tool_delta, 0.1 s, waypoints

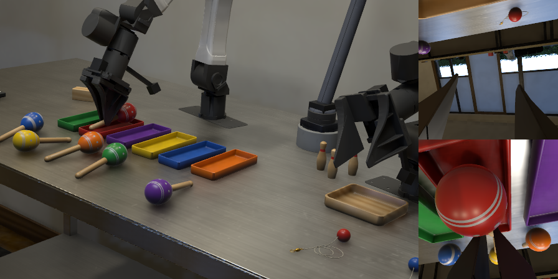R -202 448 1498, -31 87 -38, 76 0 -64, 11. L 267 374 1095, -75 30 -59, 50 -32 -80, 75. Camera 479, 2 30 95, 100 -6 0

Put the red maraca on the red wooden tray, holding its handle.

R505500510500500500490
